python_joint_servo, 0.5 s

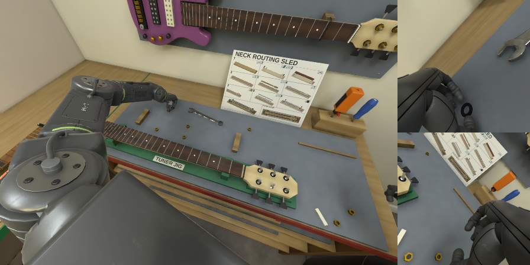R joints 89 85 -99 119 80 -44 8, 461 -318 183, 0 0 -100, 88 48 0, 18, tips 14 18 90, 14 61 91, 5 36 62, -8 34 55, -18 33 50. L joints 69 60 -105 56 98 -19 5, 575 516 10, 0 0 -100, -99 -14 0, 15, tips 14 -18 91, 14 -56 91, 5 -36 62, -8 -33 55, -18 -33 50. Torso joints 855. Base. Head 33 52. Camera 116 41 618, 51 34 -79, 55 -84 0
right.servo_j([1.548, 1.482, -1.730, 2.070, 1.402, -0.767, 0.134])
right.gripper.move(0.018)
right.move_thumb(0.014, 0.018, 0.090)
right.move_index(0.014, 0.061, 0.091)
right.move_middle(0.005, 0.036, 0.062)
right.move_ring(-0.008, 0.034, 0.055)
right.move_little(-0.018, 0.033, 0.050)
left.servo_j([1.203, 1.046, -1.838, 0.975, 1.710, -0.336, 0.080])
left.gripper.move(0.015)
left.move_thumb(0.014, -0.018, 0.091)
left.move_index(0.014, -0.056, 0.091)
left.move_middle(0.005, -0.036, 0.062)
left.move_ring(-0.008, -0.033, 0.055)
left.move_little(-0.018, -0.033, 0.050)
torso.move(0.855)
base.move(0.000, 0.000, 0.000)
head.move(0.583, 0.909)

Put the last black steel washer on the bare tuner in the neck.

right.servo_j([1.548, 1.481, -1.730, 2.068, 1.402, -0.768, 0.134])
right.gripper.move(0.019)
right.move_little(-0.018, 0.033, 0.049)
left.servo_j([1.200, 1.044, -1.837, 0.971, 1.712, -0.336, 0.076])
left.gripper.move(0.004)
left.move_thumb(0.015, -0.026, 0.091)
left.move_index(0.016, -0.047, 0.092)
